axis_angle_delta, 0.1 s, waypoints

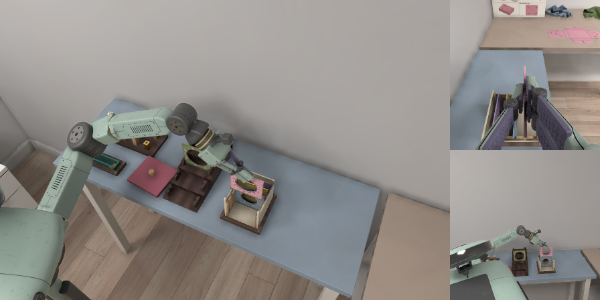R 434 -601 1127, -31 -73 -60, -92 39 0, 3. Base. Camera -169 -607 1996, 62 7 -78, 6 -100 -4

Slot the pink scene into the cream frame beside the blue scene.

position: 0.0 0.0 -0.4; rotation: -0.32 -0.66 0.68 0.5; gripper: 0.0
base: 0.0 0.0 0.0
